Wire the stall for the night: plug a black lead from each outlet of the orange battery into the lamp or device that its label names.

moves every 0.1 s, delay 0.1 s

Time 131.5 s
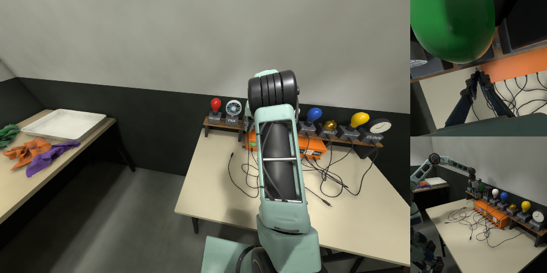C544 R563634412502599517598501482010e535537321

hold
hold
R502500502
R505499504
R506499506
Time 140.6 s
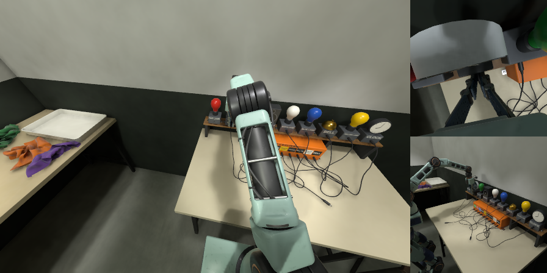C543 R539633423503598517598500482010e525544326

R503497516505500499500
hold
R503496516
hold
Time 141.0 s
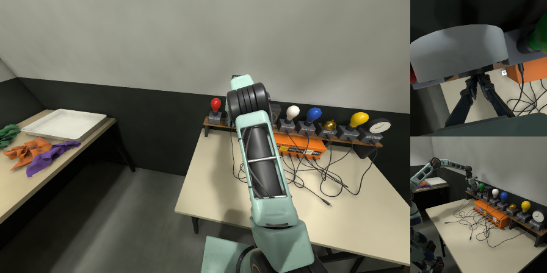C543 R539633424503598517598500482010e526546328

hold
R501498506503500499500
R500499499501500500500
R499499497
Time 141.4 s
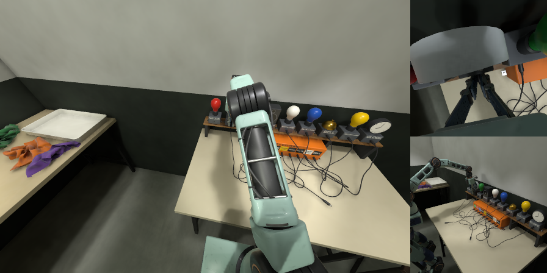C543 R539633423503598517598500482010e526545327

R500499497500501500515
hold
hold
R499500500
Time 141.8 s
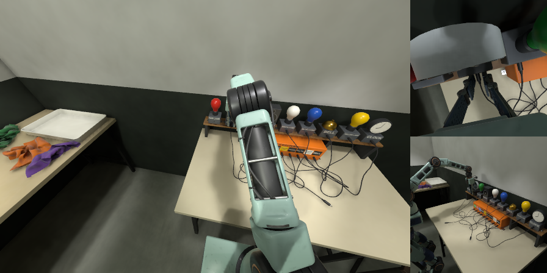C543 R539633422503598518598500481026e525544326

R499499500
R500492497500505500500
R503484493500511500500
R514481481500518500500e492483487
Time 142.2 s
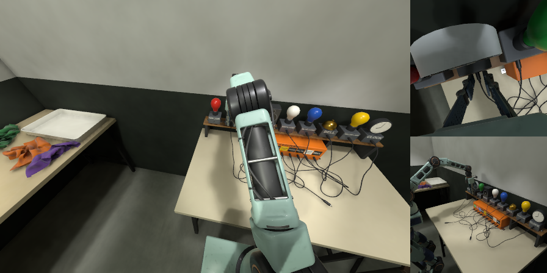C544 R539631421504598517597500476025e525543325

R528485468500523500500
R539491459500524500500
R545497456499524500500
R546500455499523500500
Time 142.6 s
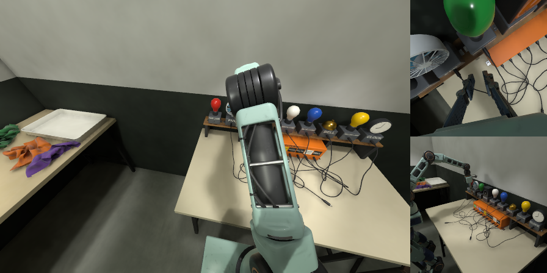C543 R552625407510598515584500445025e523533317

R546500456499522500500
R547500455499523500500
R546500455499523499500e504488488
R545500456499523499500e504491490
